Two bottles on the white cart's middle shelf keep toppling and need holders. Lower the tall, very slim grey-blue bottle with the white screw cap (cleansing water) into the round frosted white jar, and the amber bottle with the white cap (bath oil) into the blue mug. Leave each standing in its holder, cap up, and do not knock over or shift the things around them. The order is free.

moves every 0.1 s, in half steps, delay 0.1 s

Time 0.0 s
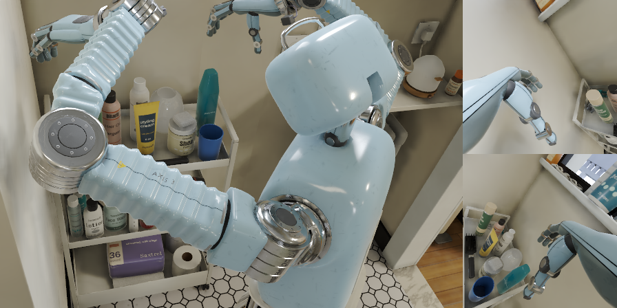C543 R524656520500600500411500546108t516523626i525655627m507655627r489656622l472656603e621651506 L441645457500600500589500454108t516477626i525345627m506345627r489344622l472344603e462616366

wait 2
Lr500512503l500503502
Lr499548501l502530515
Li501500500r500578477l507571508
Lr502573450l509586472
Lr502540454l504557448
Lr502512474l502520459
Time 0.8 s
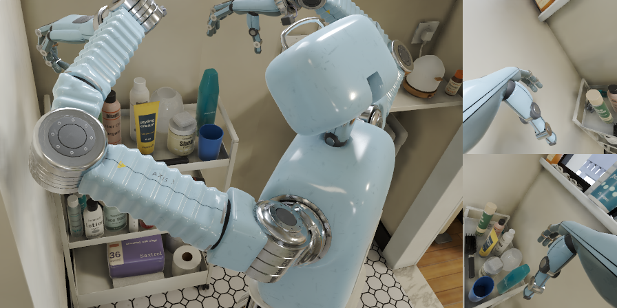C543 R524656520500600500411500546108t516523626i525655627m507655627r489656622l472656603e621651506 L441645457500600500589500454108t516477626i526345627m506345627r489425599l478419609e462616366

Ll500501481
Lt500501499r500501497l501501493
Lt500500499r500500498l501500495
hold
L502502500500500498500t500501500
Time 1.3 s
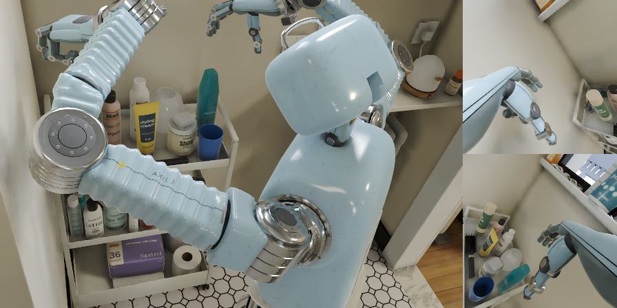C543 R524656520500600500411500546108t516523626i525655627m507655627r489656622l472656603e621651506 L441645457500600500589500454108t516476626i526345627m506345627r491437572l479439564e462616366

L511514509505502493500
L523532523510504483500e496514503
L542550538516504472500e496516503
L562568548521504458500e495522509
L583580557527502445500e491536509
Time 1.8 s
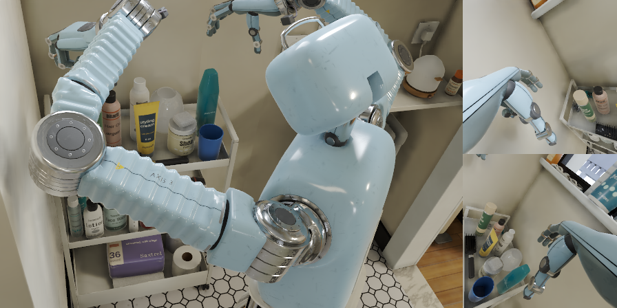C543 R524656520500600500411500546108t516523626i525655627m507655627r489656622l472656603e621651506 L447652463513599507587492452108t516477626i526345627m506345627r491437572l479439563e461619367

R500498498 L603582560531498431500e490544513
L624582558531492415500e490554513
L636572556529484401500e491560511
L640552552526476388500e493564509
L635534546520468376500e495570507
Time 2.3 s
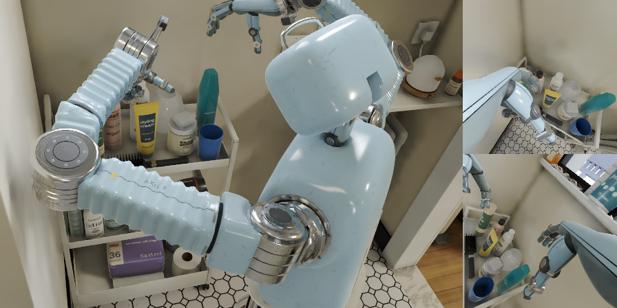C543 R524656520500600500411500546108t516523626i525655627m507655627r489656622l472656603e621651506 L480672480572562533568448449108t516477626i526345627m506345627r491437572l479439563e459631371

L620514540511460368500e498572504
L596502537501454363500e501576506
L568496533494450358500e504578502
L537500529488450357500e508578501
L509510525483450363500e512576500
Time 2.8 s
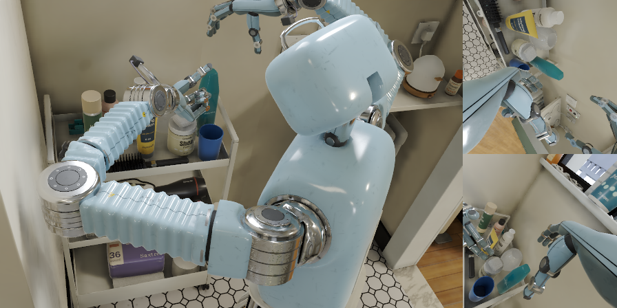C543 R524656520500600500411500546108t516523626i525655627m507655627r489656622l472656603e621651506 L509671493562459567488411457108t516477626i526345627m506345627r491437572l479439563e459651373

L489524521479450368500
L476540515476454376500
L467554508476456386500e519564496
L468564500478458400500e517552496
L474566495481464415500e516544498
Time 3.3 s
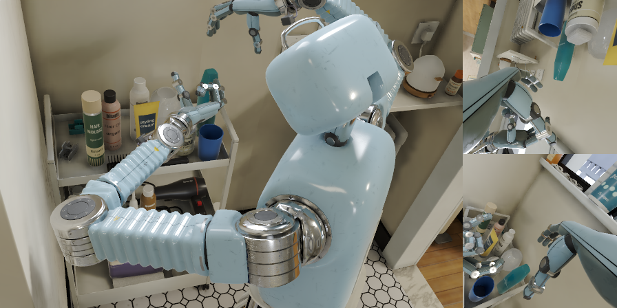C543 R524656520500600500411500546108t516523626i525655627m507655627r489656622l472656603e621651506 L501679500462461584424463447108t516477626i526345627m506345627r491437572l479439563e463670373

L481562492483468429500e514536498
L485554488487474448500e512528498
L491540489490482464500e508520497
L495522493495490479500e504510499
L498510498497496492500
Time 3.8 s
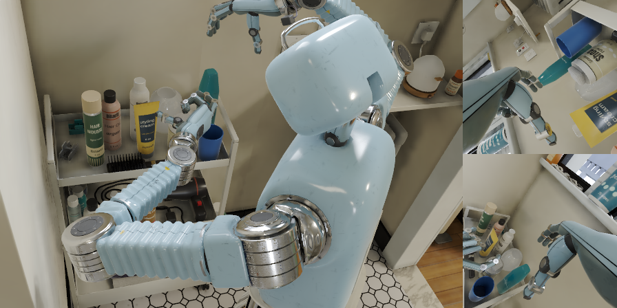C543 R524656520500600500411500546108t516523626i525655627m507655627r489656622l472656603e621651506 L494697497429507570430500429108t516477626i526345627m506345627r491437572l479439563e467680372

hold
hold
hold
hold
R519494494500502500500 L492508485501496496500t500492501i500511500m500511500
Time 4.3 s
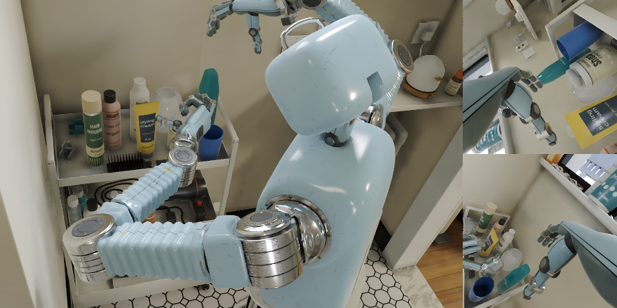C543 R524656520500600500411500546108t516523626i525655627m507655627r489656622l472656603e621651506 L494699497428511569431502428108t516477626i526345627m506345627r491437572l479439563e467680372

R542488489500504500500 L482518469501492492500t500490502i500512500m500512500
R565484482500504500500 L470528454504488486500t500489500i500512500m500512500
R581480478500506500500 L461540445504482482500t500489500i500512500m500512500
R596478476500508498500 L456548436503478480500t500489500i500512500m500512500
R602476475498508498500e534520474 L450550431503478480500t500493500i500512500m500512500e534548422
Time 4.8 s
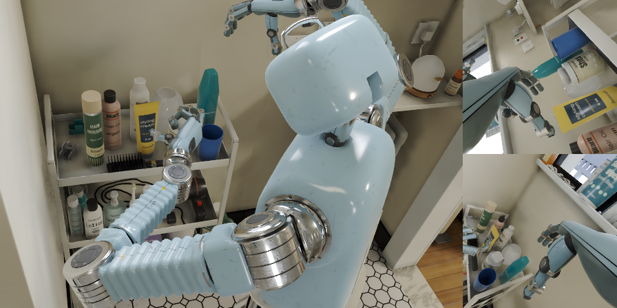C543 R537653517499600500413499549108t516523626i525655627m507655627r489656622l472656603e625659503 L487705487423517562439510421087t516464627i526361627m506361627r491437572l479439563e470689361

R602474475498508498500e553502462 L448552431505478478500i500511500m500512500e538544424
R602474475499508496500e565490452 L446552433505476478500t500496499i500505500m500505500e543544429
R596478476499506496500e570486444 L444554434503474478500t500491500i500504500m500504500
R585480479498506498500e566484440 L443556438503474478500t500491500i500501500m501500500
R565482482e553484448 L441556444501474478500t500496501i500505500m500505500r500500498l501500498
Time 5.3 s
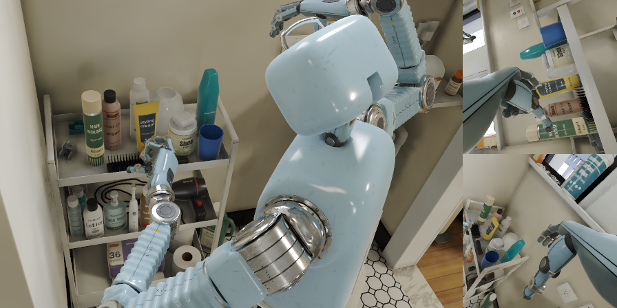C543 R565646510499600500417499556108t516523626i525655627m507655627r489656622l472656603e639662492 L472721468417533545461523411063t516455628i526375627m506375627r491437572l479439563e481701341

R544488487498502498500e535484462 L438558450501472478500t500496500i500501500m500501500r499500500l501500500
R523494495e517486480 L435560457501470478500t500495500i500503500m500503500r500500499l501500499
R508498499500502498500 L436558468499472480500t500486500i499507500m500507499r500500497l501500497
L436558482499472480500t500499500i499500500m500501500r500500501l501500500
L437554490497472479500t500502499i500496500m500497500
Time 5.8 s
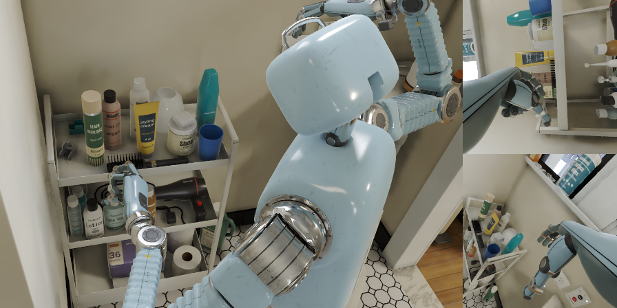C543 R575643508500600500418500558108t516523626i525655627m507655627r489656622l472656603e647660483 L455738454417551523491528405047t516444628i525381627m507380627r491437570l479439561e490707334

L448544497496476483500
L461532503497482490500m500497500
L479516503
L494504501500498498500
Lt500501500
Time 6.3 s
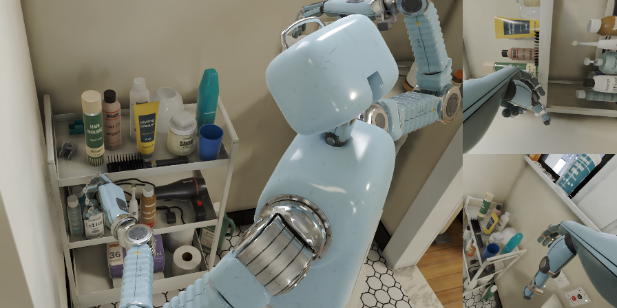C543 R575643508500600500419500558108t516523626i525655627m507655627r489656622l472656603e647659483 L442749452422562507512526404051t516444628i525377627m507377627r491437572l480439563e492710340

hold
hold
R498508500e488514513 L502508500e510518501
R498522500e475534525 L502524500498500500500e528546502
R498536502498500498500e468550528 L500540500e536566503
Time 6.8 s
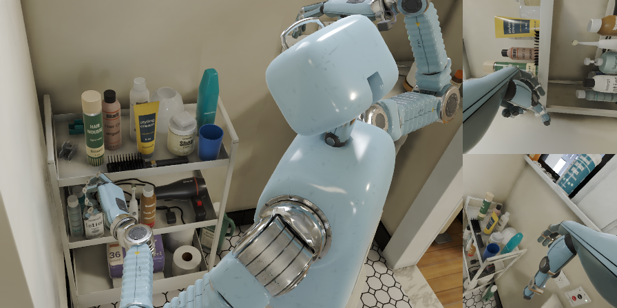C543 R575644508500600500419500558108t516523626i525655627m507655627r489656622l472656603e646661484 L442750452422562507513526404051t516445628i525377627m507377627r491437572l480439563e493711341

R498548502e466560526 L500548500e540572505
R498552500e469566522 L500554500e539570507
R500548500e471560519 L500550500e531562506
R500540500e476550515 L500540498e520554505
R500536498e480542514 L500536500e516550502
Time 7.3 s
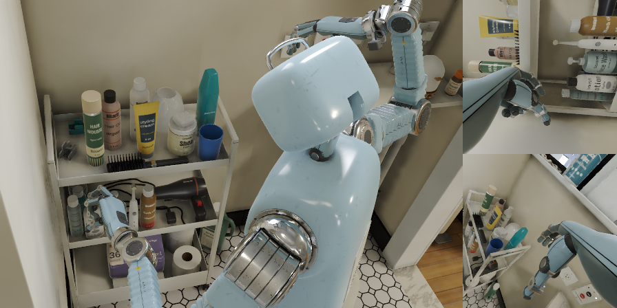C543 R575657508501600500419501558108t516523626i525655627m507655627r489656622l472656603e638677490 L442764452422562506513525404051t516445628i525377627m507377627r491437572l480439563e502730342

R500536498e487542506 L500538500e516550504
R500536500e494540501 L500536500e516550504
R500538500e496540498 L500534500e516550504
R502534498e498538498 L500532500e516550504
R502524498e496528501 L498522500e510548501
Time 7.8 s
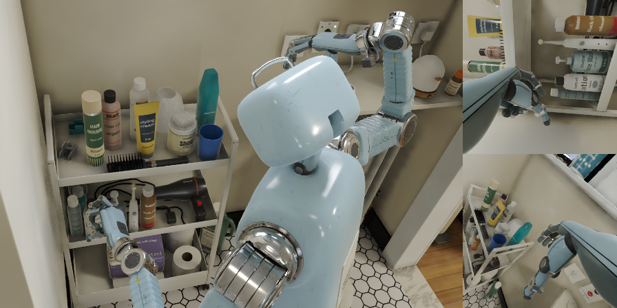C543 R575668508501600499419501558108t516523626i525655627m507655627r489656622l472656603e635689492 L442774452422562506513526404051t516445628i525377627m507377627r491437572l480439563e506744343

R502510498500500502500e498514502 L500506500e510530501
R502500498 Le508510503
hold
hold
R498502500
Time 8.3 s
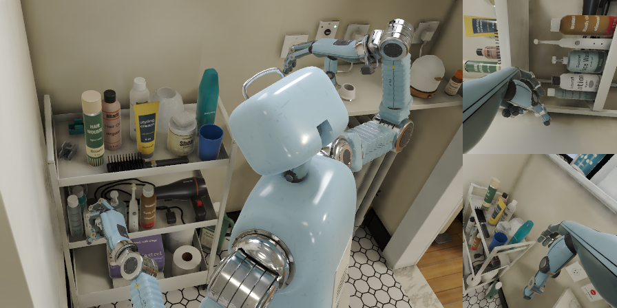C543 R575671508500600500419500558108t516523626i525655627m507655627r489656622l472656603e634693492 L442776452422562506512526404051t516445628i525377627m507377627r491437572l480439563e508750343

L498502502502500500500
L492502517504500502500
L483504538503502506500
L475506555503504508500
L470508565505502509500
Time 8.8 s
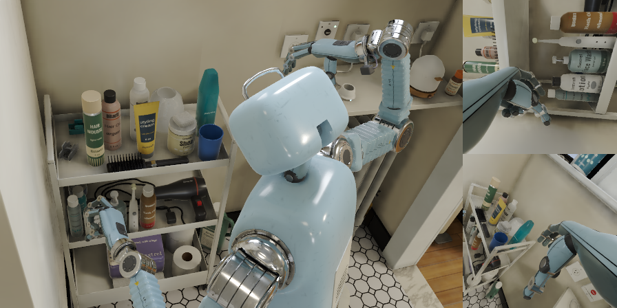C543 R575671508500600499419500558108t516523626i525655627m507655627r489656622l472656603e634693492 L440777457421560508511528405051t516445628i525377627m507377627r491437572l480439563e509751348

L474508559505502507500
L480506548503502504500
L481506538502502502500
L482506534
L482506530
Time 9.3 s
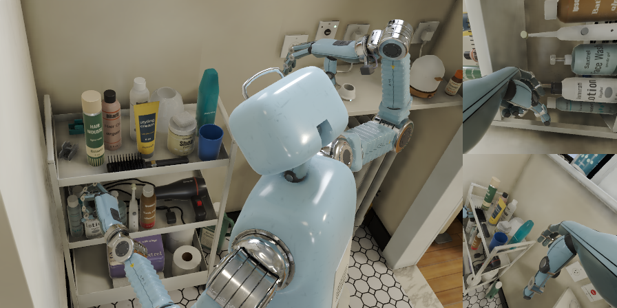C543 R575671508500600500419500558108t516523626i525655627m507655627r489656622l472656603e634693492 L433779472418555512508531405052t516445628i525377627m507377627r491437572l480439563e510751367

L483506526
L483508524498500498500
L481510524497498496500
L477512519497498494500
L476514515497498494500
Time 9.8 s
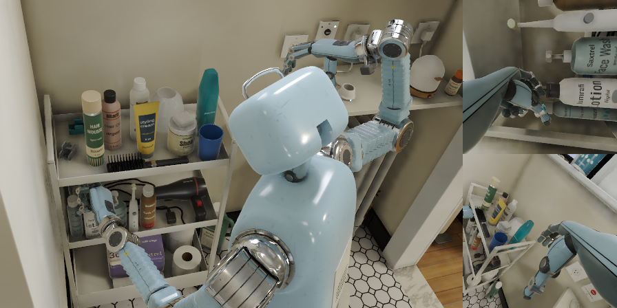C543 R575671508500600500419500558108t516523626i525655627m507655627r489656622l472656603e634693492 L428781479418557511509530405052t516445628i525377627m507377627r491437572l480439563e508748378

L477516509497496494500
L483516504497496494500
L490510499497498496500
hold
hold
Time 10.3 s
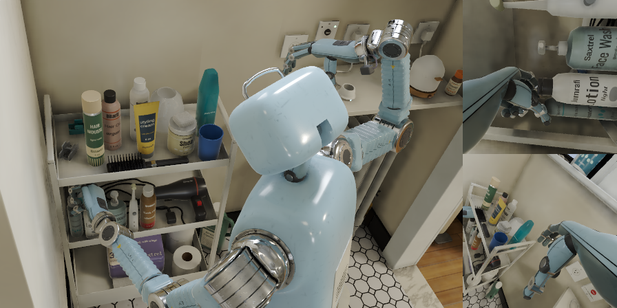C543 R575671508500600499419500558108t516523626i525655627m507655627r489656622l472656603e634693492 L423786481421562507513526404052t516445628i525377627m507377627r491437572l480439563e503745383

hold
Lt500495500i500505500m500505500
hold
Li500505500m500505500
Lt500496499i500505500m500505500
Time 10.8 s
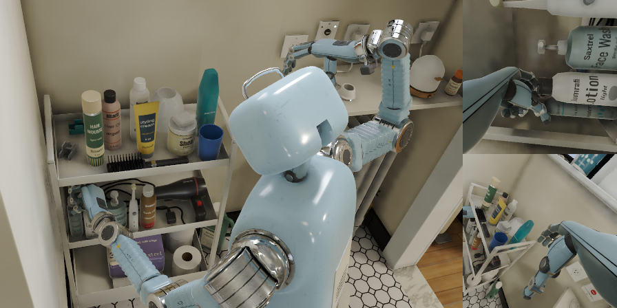C543 R575671508500600499419500558108t516523626i525655627m507655627r489656622l472656603e634693492 L423785481422562507513526404044t516442628i525381627m507380627r491437572l480439563e503745383

Li500505500m500505500
Lt500496499i500505500m500505500
Lt500495499i500505500m500505500
Lt500495499i500505500m500505500
Lt500495502i500505500m500505500
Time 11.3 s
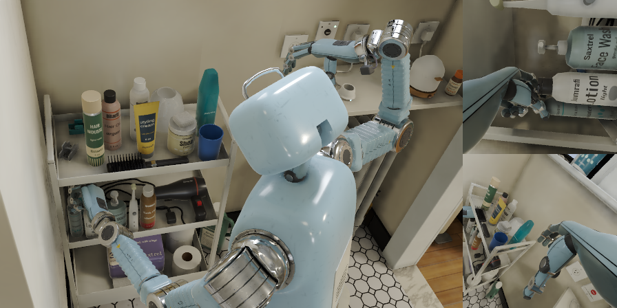C543 R575671508500600499419500558108t516523626i525655627m507655627r489656622l472656603e634693492 L423785481421562507513526404030t516435627i525388627m507388627r491437572l480439563e503745383

Lt500500501i500505500m500499500
Lt500499500i500500499m500501500
Lt500494498i500501499m500503499r500500499l500500499
Lt500489498i499503500m500506499r500501496l500500497
Lt501487497i499506499m500507498l501500496
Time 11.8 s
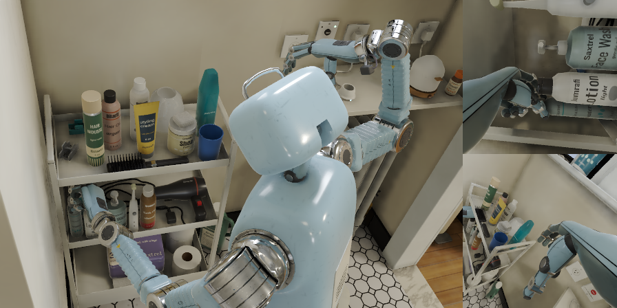C543 R575671508500600499419500558108t516523626i525655627m507655627r489656622l472656603e634693492 L423786481421562507513526404026t516433627i526391627m507389627r491437572l479439562e503745383

L498496500502500498500m500508498r500500496
L496494499506502499500t501489498i499507499r500500496l501500497
L496490499512506500500r500500496l501500497
L497486494516510500500r499500496l501500497
L498480488518512502500r499500496l500500497
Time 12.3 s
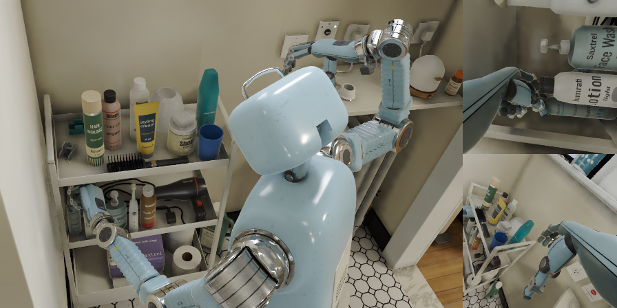C543 R575671508500600499419500558108t516523626i525655627m507655627r489656622l472656603e634693492 L422785481422562511511531405023t516430627i525392627m507389627r491438565l479439557e502745382

L501478480516510504500
L503480476509508505500r500500497l500500497
L507484477503504506500
L509484477r500499498l500499497
L511486475498500504500
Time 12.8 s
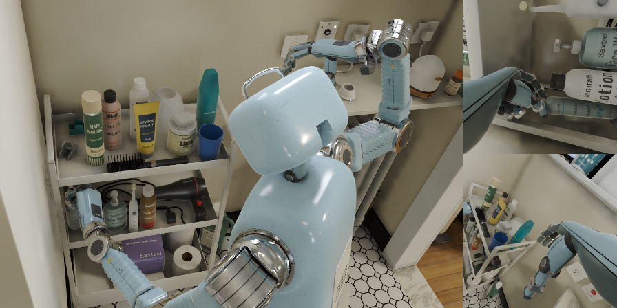C543 R575671508500600499419500558108t516523626i525655627m507655627r489656622l472656603e634693492 L423779477421557524502541409023t516430627i525392627m507389627r491439560l479438553e502747375

L513486475495498505500r499498499
L515486476494496503500
L517486476492494501500
L519488474492494499500r499498499
L524488473492492497500e482494451
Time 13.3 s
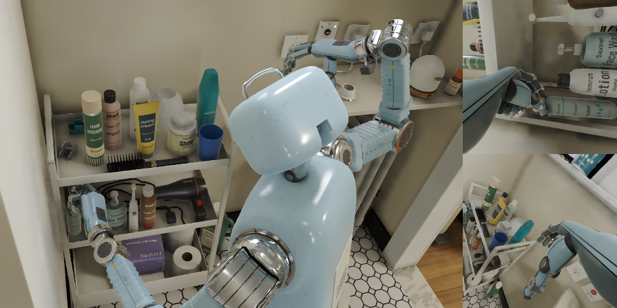C543 R575671508500600499419500558108t516523626i525655627m507655627r489656622l472656603e634693492 L426776470419556519504536407023t516430627i525392627m507389627r490437559l478437551e501749363

L526488471493490495500
L528488469495490495500
L530488470494490497500
L530488470494488497500
L528488467495486495500
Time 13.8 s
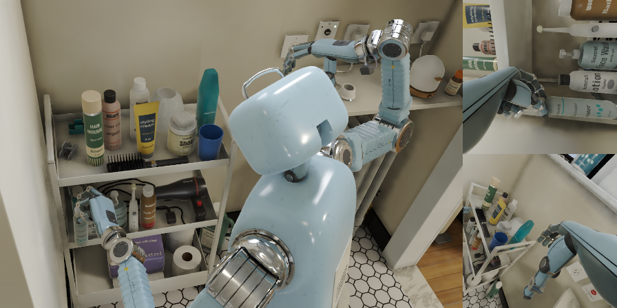C543 R575671508500600499419500558108t516523626i525655627m507655627r489656622l472656603e634693492 L434773461420560508513529405023t516430627i525392627m507389627r490436558l478437551e500748352

L526490473497488496500
hold
L502498498
hold
hold
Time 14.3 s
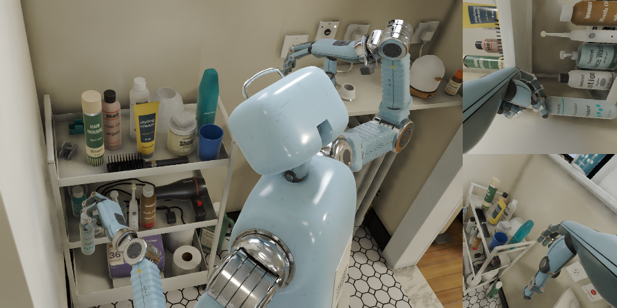C543 R575671508500600499419500558108t516523626i525655627m507655627r489656622l472656603e634693492 L439771456422562500521526406023t516430627i525392627m507389627r490436558l478437551e504749348

hold
L528494485498500500500
L556486473496500498500
L572468475497498496500e520502470
L574448485497496496500e518502486
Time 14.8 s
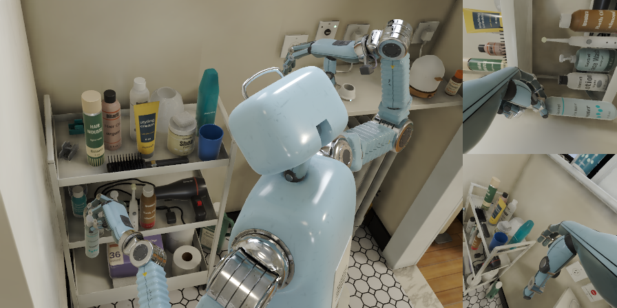C543 R575671508500600499419500558108t516523626i525655627m507655627r489656622l472656603e634693492 L445770453422563499522525406023t516430627i525392627m507389627r490436558l478437551e507750345

L568428501499496496500e517506508
L559416512
L550410519
L545408524
L541406527
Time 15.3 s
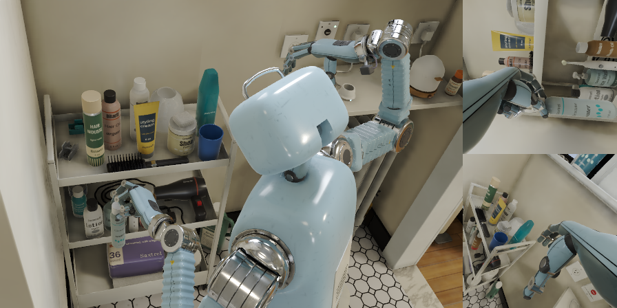C543 R575671508500600499419500558108t516523626i525655627m507655627r489656622l472656603e634693492 L462751453424565497524523406023t516430627i525392627m507389627r490436558l478437551e510751348

L539406529500502500500e472492577
L538406531500504500500e433474580
L536406533500504500500e412458588
L534408535498506500500e425452597
L534408537498508500500e459456602
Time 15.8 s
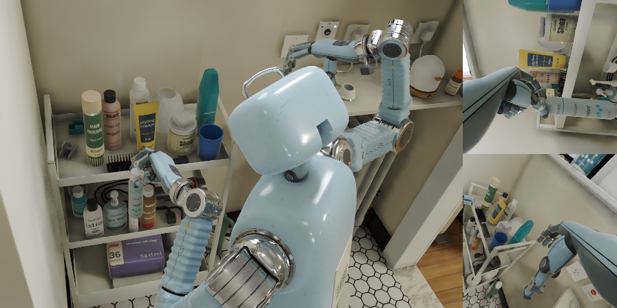C543 R575671508500600500419500558108t516523626i525655627m507655627r489656622l472656603e634693492 L473725461424565498522523405023t516430627i525392627m507389627r490436558l478437551e498746369

L535408539498510500500e485456601
L535410543500512500500e495454598
L534414547502512500500e482440592
L534418553502512500500e457418581
L533420559502514500500e447402570
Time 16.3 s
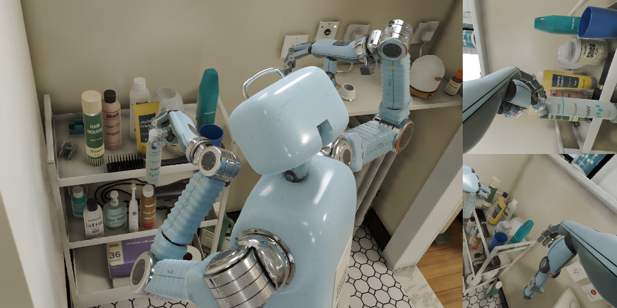C543 R575671508500600500419500558108t516523626i525655627m507655627r489656622l472656603e634693492 L483701473424565505513522403023t516430627i525392627m507389627r490436558l478437551e491733396

L530426562502514500500e448396558
L523434572502514500500e454396546
L518442579502516500500e459398535
L511452584502516498500e464402526
L505462589502516498500e469404518
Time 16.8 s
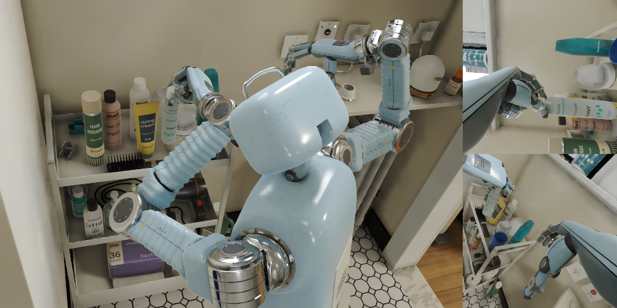C543 R575671508500600500419500558108t516523626i525655627m507655627r489656622l472656603e634693492 L490681493425565515500522402023t516430627i525392627m507389627r490436558l478437551e478704412

L495474590502514500500e475410509
L487486587502514500500e479418503
L479494588504514499500e491438505
L472498591504512499500e508466513
L471502587502512500500
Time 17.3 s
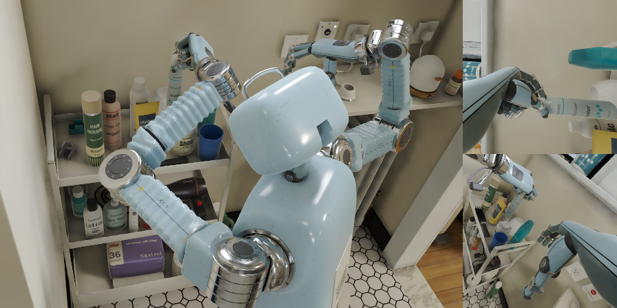C543 R575671508500600500419500558108t516523626i525655627m507655627r489656622l472656603e634693492 L489675518428565523489522403023t516430627i525392627m507389627r490436558l478437551e474680417

L472504579502512500500
L476502563504510501500
L480502546504508501500
L487502525
hold
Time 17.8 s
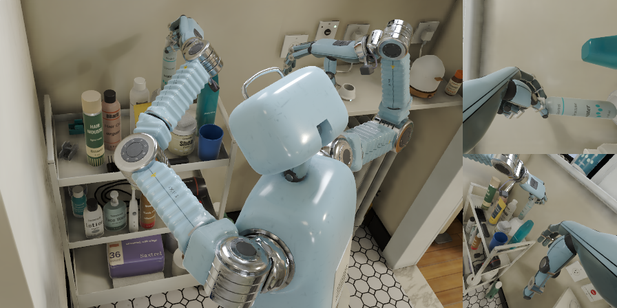C543 R575671508500600500419500558108t516523626i525655627m507655627r489656622l472656603e634693492 L483676538430565529481522404023t516430627i525392627m507389627r490436558l478437551e480675423

hold
hold
hold
L502514502
L501530504502500498500
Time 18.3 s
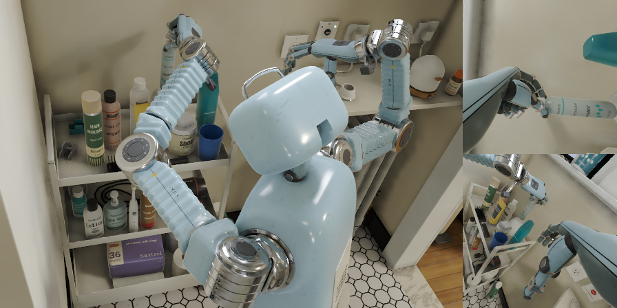C543 R575671508500600499419500558108t516523626i525655627m507655627r489656622l472656603e634693492 L483676540430565530480523405023t516430627i525392627m507389627r490436558l478437551e480675423

L502544502t502489498m499507499
L502554500
L500562498e497530494
L500566498e493518491
L500566500e495522491
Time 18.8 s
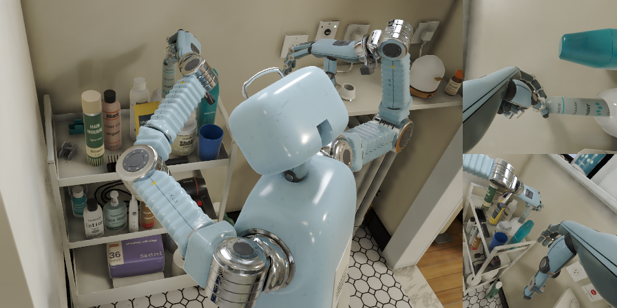C543 R575671508500600499419500558108t516523626i525655627m507655627r489656622l472656603e634693492 L483689540430565531480524405023t518430627i525391628m506390628r490436558l478437551e481683422

L500566500
L500562498498500500500e503530494
L500554498e499512496
L500542498e499506496
L498530500
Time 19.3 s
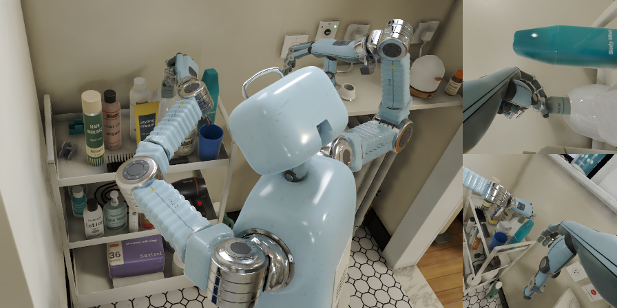C543 R575671508500600499419500558108t516523626i525655627m507655627r489656622l472656603e634693492 L483707540430565530480523405023t518430627i525391628m506390628r490436558l478437551e480690420

L500520498
L502512498
hold
L500504500t499489498
L498504500
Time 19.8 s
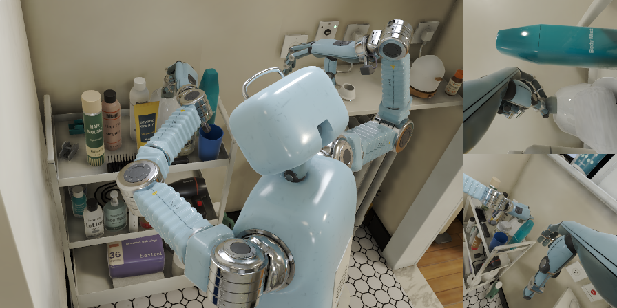C543 R575671508500600499419500558108t516523626i525655627m507655627r489656622l472656603e634693492 L483712540430565530480523405023t518430627i525391628m506390628r490436558l478437551e481692420

hold
L500498500
hold
hold
hold
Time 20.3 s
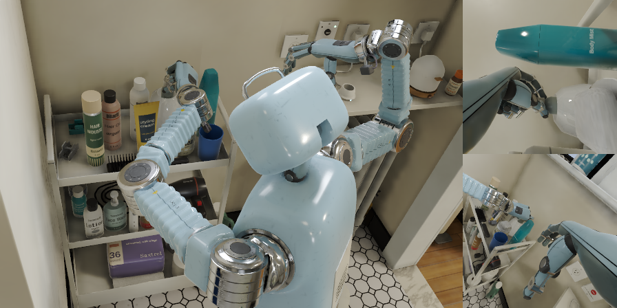C543 R575671508500600499419500558108t516523626i525655627m507655627r489656622l472656603e634693492 L483712541430565530480523405023t516430628i525391628m506390628r490436558l478437551e481692420

L500500498t501491498i500506499m500506499
Lt500496499i500502499m500502499
Lt500501499i500499500m500499500
Lt500503499i499497500m500497500
Lt500504499i500495500m500496500r501500500l499500500
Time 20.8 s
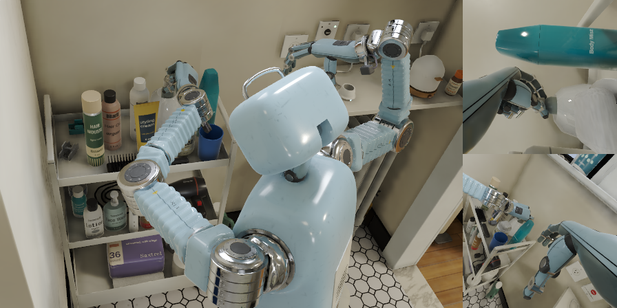C543 R575671508500600499419500558108t516523626i525655627m507655627r489656622l472656603e634693492 L483712541430565530480523405025t516431628i526391627m506389628r490436558l478437551e481692420

Lt500514500i500486500m500487500r501499503l500502503
Lt500512501i500488500r501501505l500501504
Lt500508501i500493500m500493500r501501509l501501507
Lm500500499r500501508l501500503
Lr500499505l502502505
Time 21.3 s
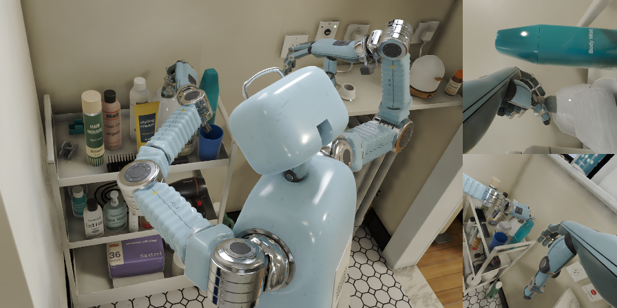C543 R575671508500600499419500558108t516523626i525655627m507655627r489656622l472656603e634693492 L483712541430565530480523405052t516445628i525377628m506376628r491437563l477439556e481692420

Lr499500503l502501504
L501488496501502496500r499500503
L503474490499506492500l501499502
L508460487500508488500r500500502l501499502
L510452483500508486500
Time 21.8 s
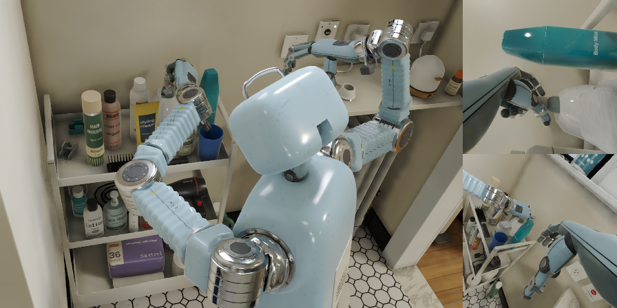C543 R575671508500600499419500558108t516523626i525655627m507655627r489656622l472656603e634693492 L484710540433567531479523405052t516445628i525377628m506377627r490437571l479440561e479690419

L514448470498510486500
L518444456500512484500
L522454436504514484500
L527474419505514489500
L526496411506512497500e454522434
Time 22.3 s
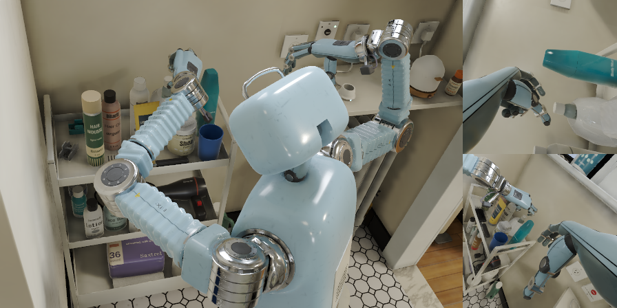C543 R575671508500600499419500558108t516523626i525655627m507655627r489656622l472656603e634693492 L489696530447575539472528408052t516445628i525377628m506377627r491437572l480439563e470686411

L523518412506510503500
L523538412505510507500
L523552412507510511500
L523562414508508515500
L521572418508506519500
